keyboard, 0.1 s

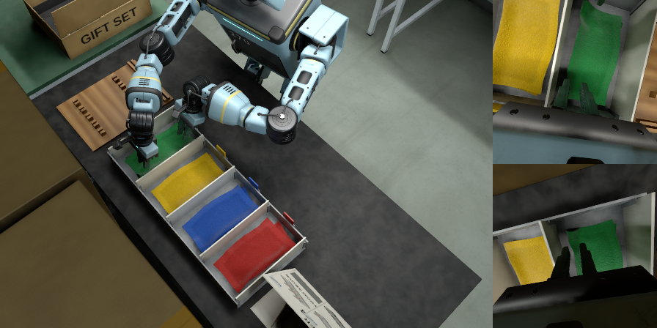R -355 1399 810, -15 98 -13, -66 0 76, 20. L -228 1393 921, -31 91 -26, -65 -1 76, 20. Base. Camera 1479, 0 87 50, 100 0 0

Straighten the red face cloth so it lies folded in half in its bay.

R> r5 w1 z3 L> r5 w1 z3
